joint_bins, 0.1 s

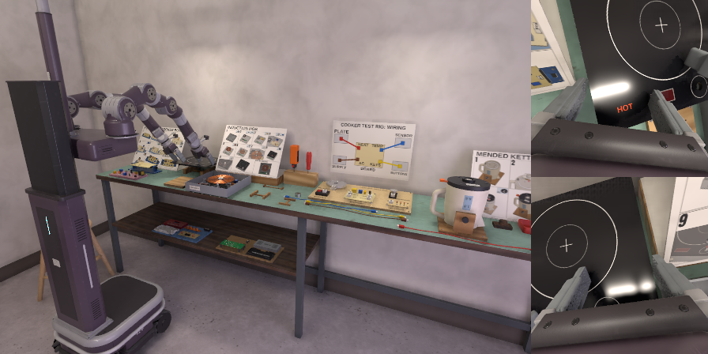R joints -6 68 31 41 117 -2 70, 693 -133 97, 61 4 -79, -1 -100 -5, 94. L joints -6 81 2 58 -123 -20 -64, 662 55 92, 40 -34 -85, -36 -91 20, 94. Torso joints 794. Base. Camera -838 -1312 575, 86 43 -29, 44 -90 -1

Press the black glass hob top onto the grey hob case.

129 113 139 133 127 128 128 254 127 116 132 138 133 130 123 255 128 128 128 128
